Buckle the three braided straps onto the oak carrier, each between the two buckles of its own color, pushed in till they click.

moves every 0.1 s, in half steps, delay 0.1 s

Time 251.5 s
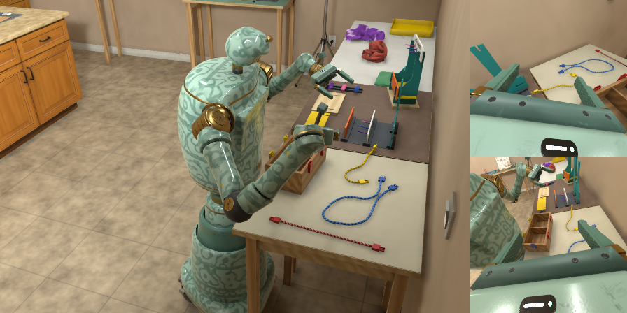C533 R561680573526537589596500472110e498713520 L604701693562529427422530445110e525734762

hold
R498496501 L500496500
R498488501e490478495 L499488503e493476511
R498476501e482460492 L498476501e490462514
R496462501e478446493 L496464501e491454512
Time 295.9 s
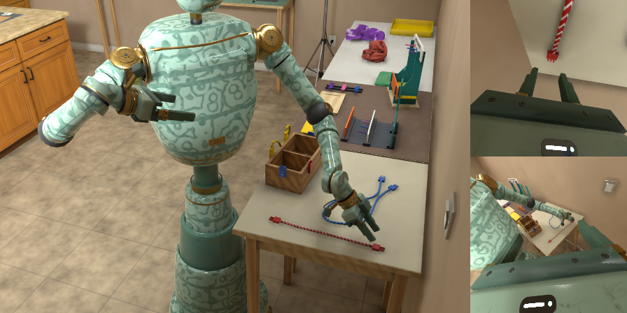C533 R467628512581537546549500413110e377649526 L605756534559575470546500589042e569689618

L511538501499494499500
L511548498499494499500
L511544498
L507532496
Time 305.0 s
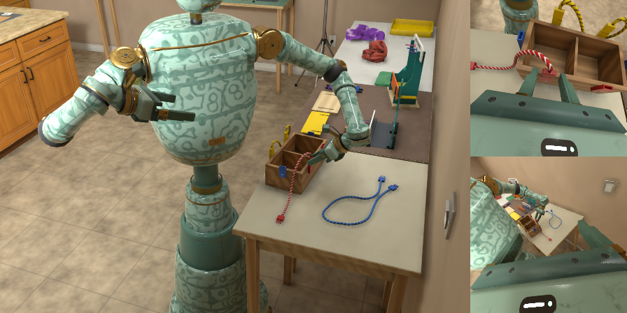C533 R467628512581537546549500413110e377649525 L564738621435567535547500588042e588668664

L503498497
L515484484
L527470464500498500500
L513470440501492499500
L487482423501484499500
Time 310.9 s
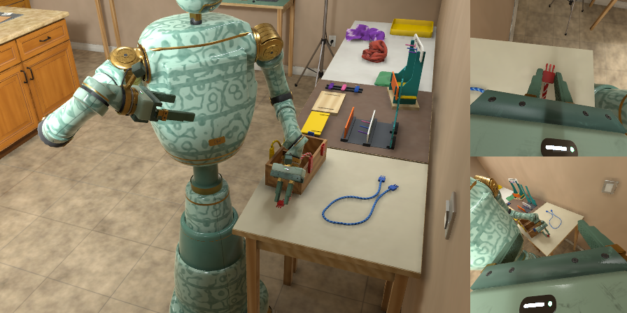C533 R467628512581537546549500413110e377649525 L533749574473575440413507548024e542699678

L518438546486536488500
L519444548485538489500
L518450546486538491500
L518454546488538492500
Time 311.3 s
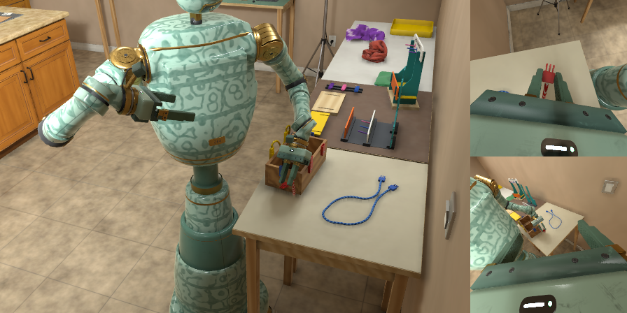C533 R467628512581537546549500413110e377649526 L537737583465572440428520567024e557686688

L518458546488538492500
L519464545488538492500e549426518
L519468542486538494500
L519472542487538495500
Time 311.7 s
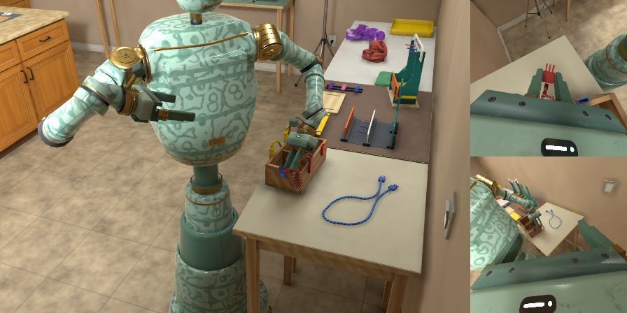C533 R467628512581537546549500413110e377649526 L541728593453569445450531581024e570670692

L519474542487538495500
L521478543487538495500
L519482542490538495500
L519484542490538495500
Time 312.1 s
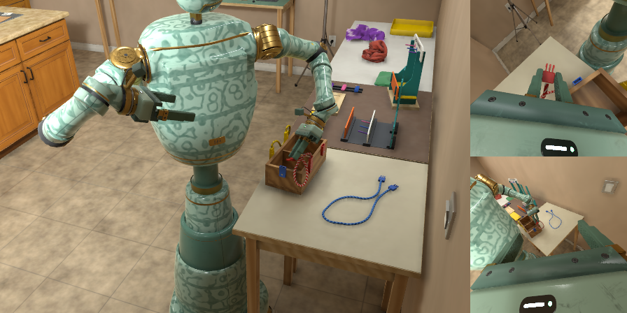C533 R467628512581537546549500413110e377649526 L545722602442566453474540588024e574660695

L522486542489538497500e501490504
L523488544489538497500e491506505
L523492544489540497500e496508501
L525494542490540495500e506498495
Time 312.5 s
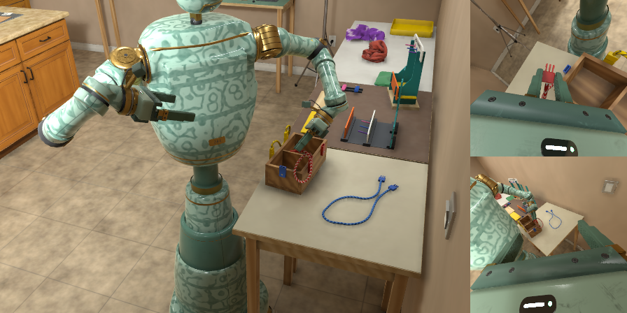C533 R467628512581537546549500413110e377649526 L549719610433565464499548588024e574658696

L526496544492538497500e507498493
L529498544492538497500e505504493
L529500544490540498500e510502488
L530502545492540500500e519490485
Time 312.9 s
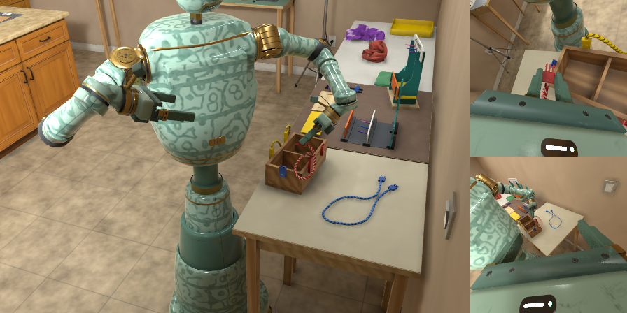C533 R467628512581537546549500413110e377649526 L554718619427565479524554581024e574658696

L533504548493540498500
L536506548493540498500
L540508550493540498500
L543512553494540500500
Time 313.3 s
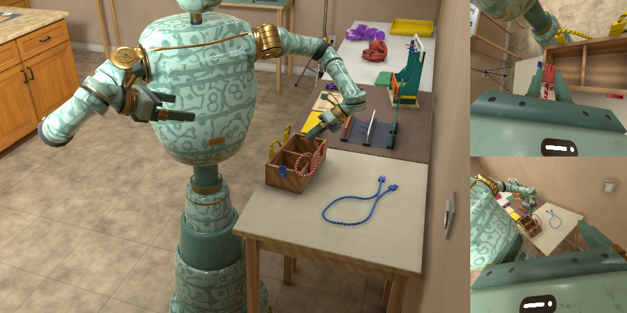C533 R467628512581537546549500413110e377649526 L561719629424564496546558567024e578656693

L546514553494540500500
L547516555497540500500
L551520556497540500500
L553526555499540501500e520500471
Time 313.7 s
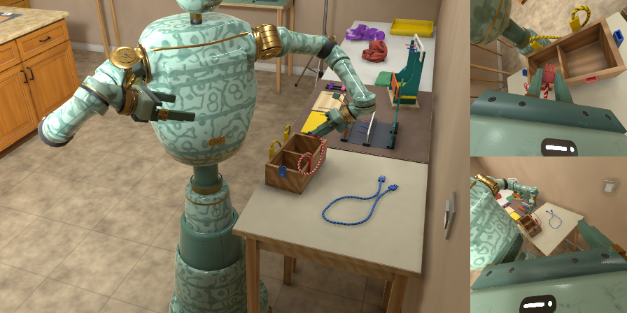C533 R467628512581537546549500413110e377649526 L570722639425564515562561549024e583652688

L551530553501540501500e523498466
L539528540504532502500e520498468
L523522522500524503500e513508475
L511512509478532512500
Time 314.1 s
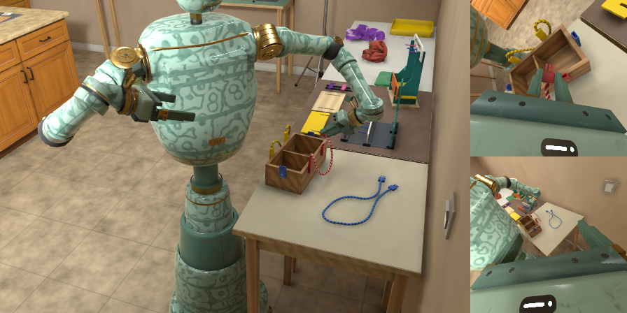C533 R467628512581538546549500413110e377649526 L580727650430562534571563532024e588652682

L503504503454546523500
L499500501436558534500
L497500500427566539500
L499500501424570542500e488520505
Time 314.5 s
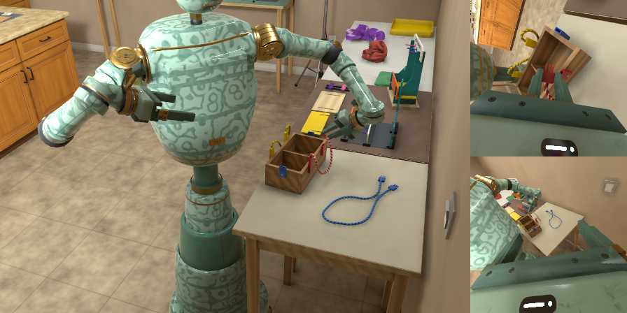C533 R467628512581537546549500413110e377649525 L581729651431562538564576490024e586657682

L500500500423572543500e497506500
L500500500422572542500e503496497
L500500500422570542500e500498500
L499498501422572542500e500500500
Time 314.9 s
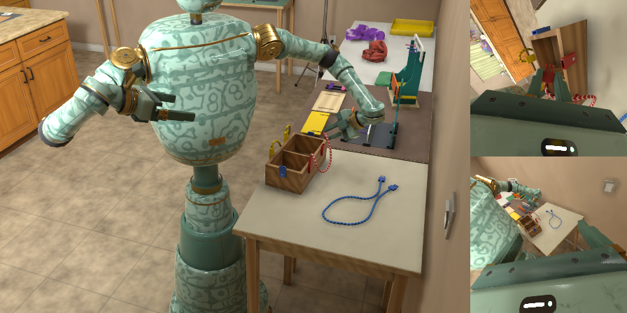C533 R467628512581537546549500413110e377649525 L582729651431562538519566427024e584660682

L500500500423568540500e499502501
L500500500433560536500e499502501
L500500500449546527500e500500500
L500498500471528516500
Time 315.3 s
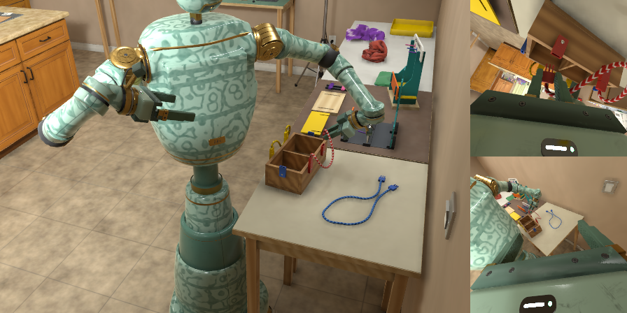C533 R467628512581537546549500413110e377649526 L582729651431562538464517408024e584660683

hold
hold
hold
hold
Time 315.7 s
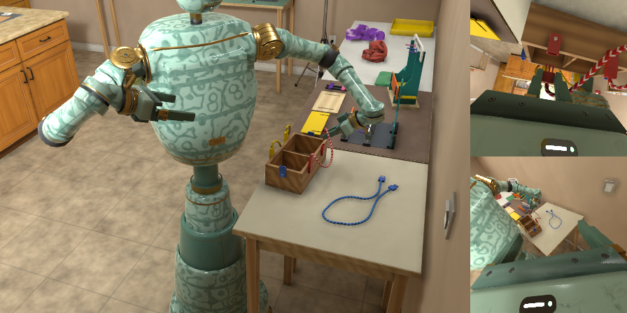C533 R467628512581537546549500413110e377649526 L582729651432562539452502412024e584660682

hold
L499500501499500501500
hold
L499504501
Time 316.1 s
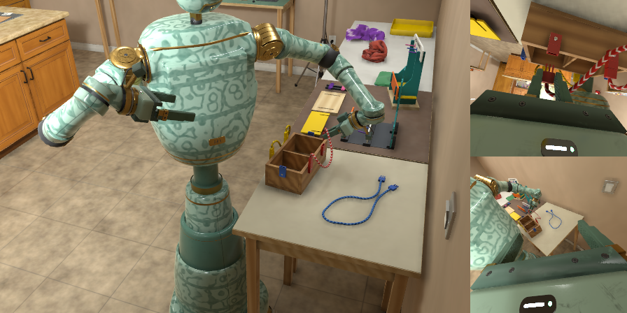C533 R467628512581537546549500413110e377649526 L582729651431562538453502412024e584660682

L499514501499500501500
L499522501496502501500
L499520501497502500500
L499514501
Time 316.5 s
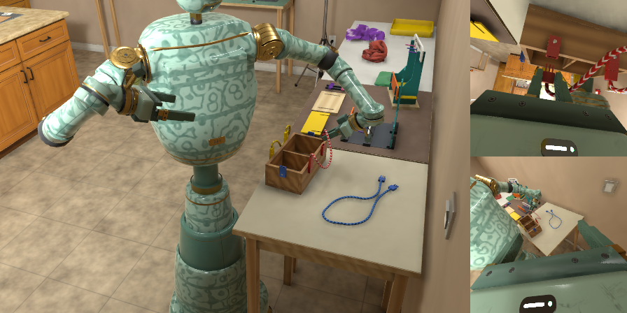C533 R467628512581537546549500413110e377649526 L581731651431562538452500412024e583662682

hold
hold
L500500500
hold
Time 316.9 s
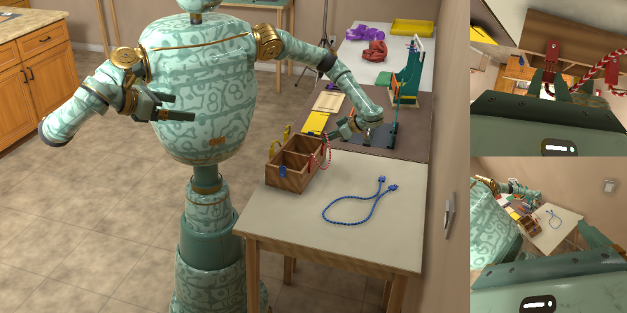C533 R467628512581537546549500413110e377649526 L581733651431562538452500412024e583664682

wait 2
L500500500
L500504500
L501506501
L501508501
L500510500
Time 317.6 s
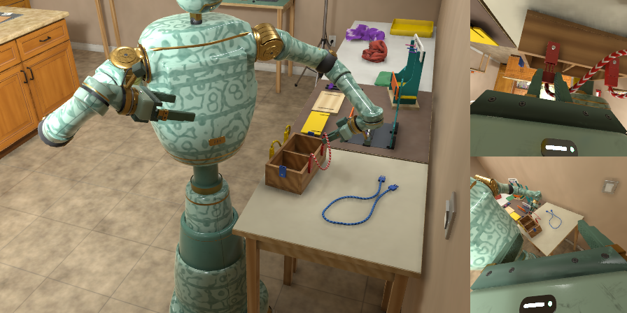C533 R467628512581537546549500413110e377649526 L581734651431562538452500412024e582665682

L500510500
L500508500
hold
hold
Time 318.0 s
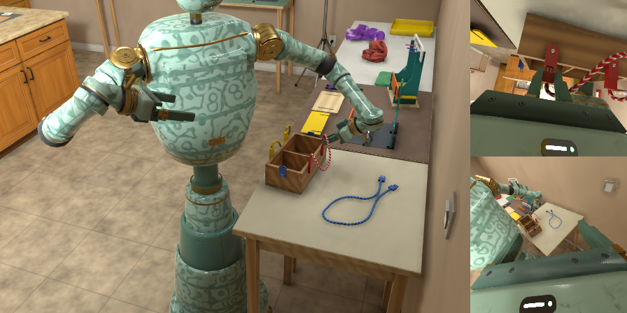C533 R467628512581537546549500413110e377649526 L581736651431562538452500412024e582666681

L500510500
L500516500
L500518500
L499516501
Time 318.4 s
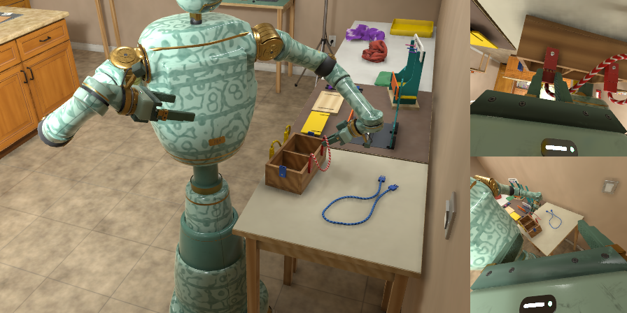C533 R467628512581537546549500413110e377649526 L581737651431561538452500412024e582668680

L499516501
L499514501
hold
hold
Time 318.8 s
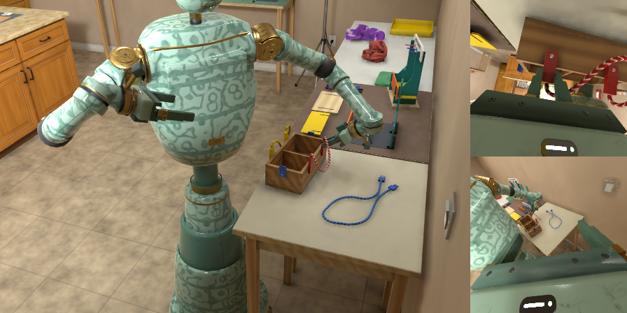C533 R466628512581537546549500413110e377649526 L581739651431561538452500412024e581669679

hold
L500504503
L499498501
L499496501
hold
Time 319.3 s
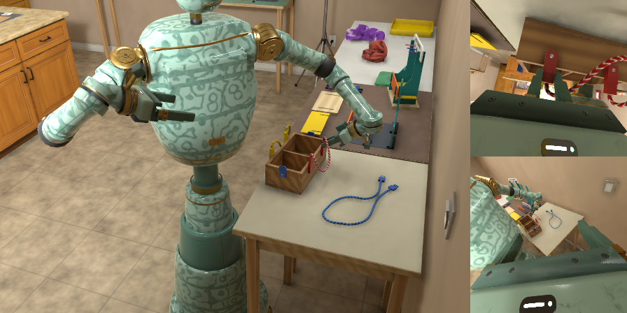C533 R467628512581537546549500413110e377649526 L581739651431562538452500412024e581669680

hold
L500496500501500501500
hold
hold
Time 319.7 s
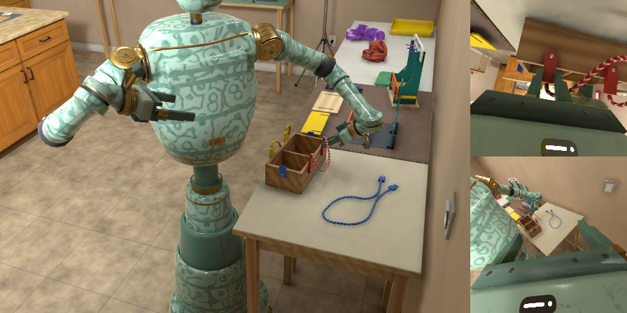C533 R467628512581537546549500413110e377649526 L581739651431562538452500412024e581668680

L500500500500500500500
hold
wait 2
L499498501500500500518
hold
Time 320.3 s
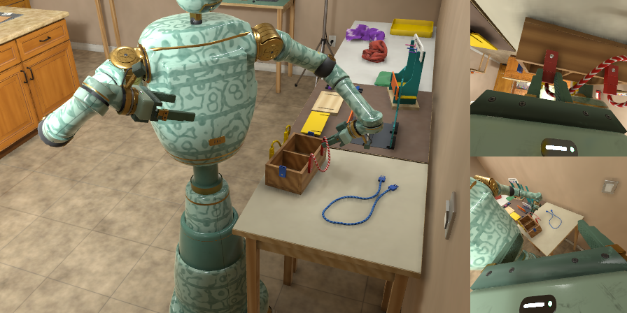C533 R467628512581537546549500413110e377649526 L581739651431562538452500412024e581669680

hold
L500500500
hold
L515490492503496494500
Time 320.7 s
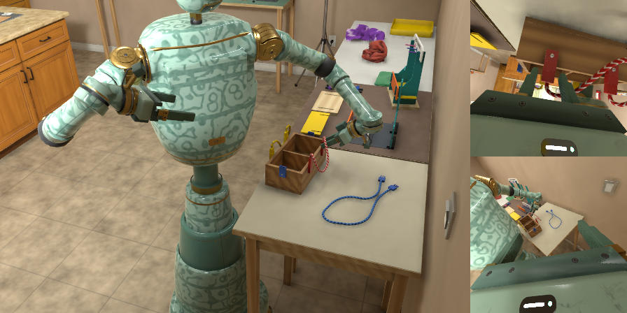C533 R467628512581537546549500413110e377649526 L581738651431562538452500412042e581668680

L532478482505490487500
L548474473507484480500
L550480471510482475500
L547486471511480471500
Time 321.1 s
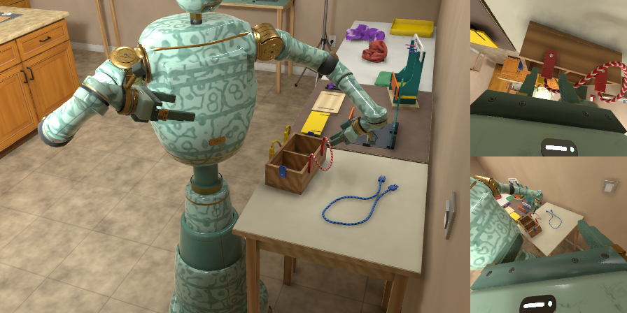C533 R467628512581537546549500413110e377649526 L587735648434566535458507410042e584665679

L544490474511478468500
L542494475510478469500
L538498476510480469500
L536502478513478469500
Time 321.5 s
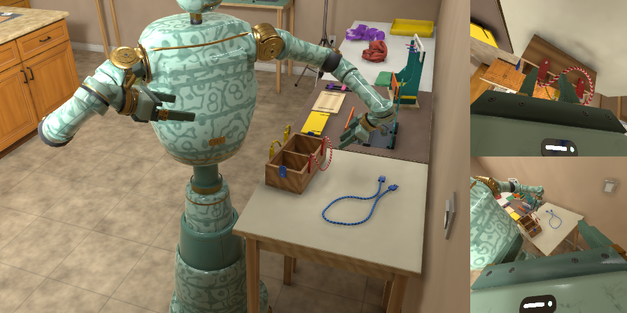C533 R467628512581537546549500413110e377649526 L596733642444577532475521406042e586662677

L535504479511478471500e500504494
L534504478510478469500e500508492
L532506479510480469500
L531508480511480468500
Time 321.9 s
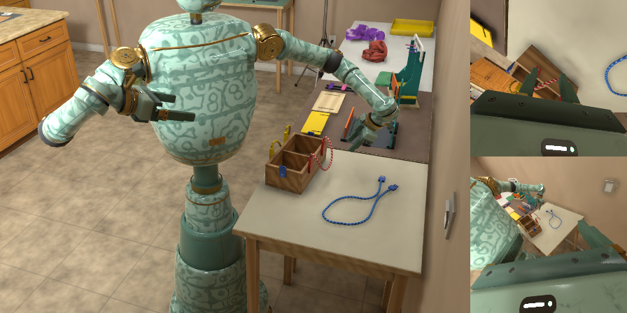C533 R467628512581537546549500413110e377649526 L604734637457585531496532405042e587662675

L531508480513478469500
L529508482511478471500
L529510482510480469500
L528512483510480469500
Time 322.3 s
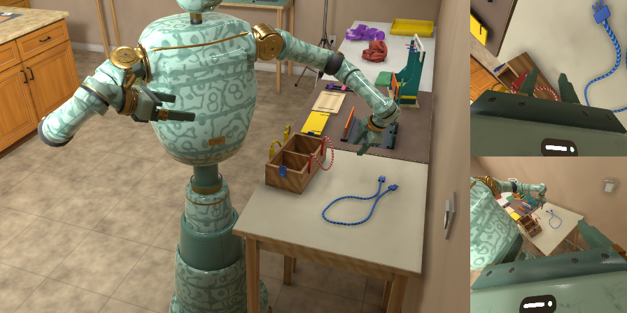C533 R467628512581537546549500413110e377649526 L610735633472590533518539410042e588663672

L528512483510480469500
L528512483510478469500
L526512484511478471500
L526514484513478469500
